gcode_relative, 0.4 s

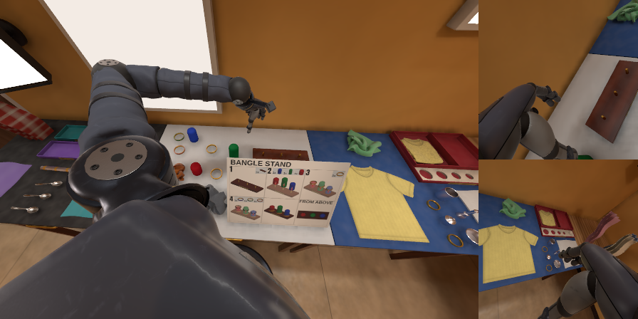R 503 -346 1246, 0 0 -100, 100 0 0, 96, tips 15 -12 123, 21 106 124, 4 106 125, -13 107 122, -28 104 102. L 508 362 1033, 0 0 -100, -98 -20 0, 83, tips 15 2 125, 24 -96 126, 6 -96 125, -10 -40 66, -21 -39 59. Base. Head 45 55. Camera 101 51 1493, 41 40 -82, 71 -71 0

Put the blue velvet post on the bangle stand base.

T2 G91 G1 X-17.3 Y38.8 Z-8.7 A0.2 B-0.1 C2.8 S82.9
